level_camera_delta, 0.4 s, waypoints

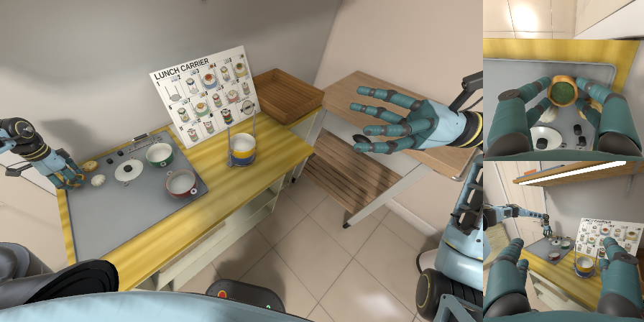R 229 212 274, -95 7 32, 32 3 95, 112, tips 19 -66 131, 19 66 131, -19 66 131, -19 -66 131. L -586 531 340, 0 100 0, -63 0 78, 35, tips 18 25 130, 19 -26 131, -19 -27 131, -19 26 131. Base. Camera 566, 0 78 62, 100 0 0

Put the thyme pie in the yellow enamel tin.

R500500500500500500500 L561439514500491500484t500497500i500504499m500504499r500495499 B500500500
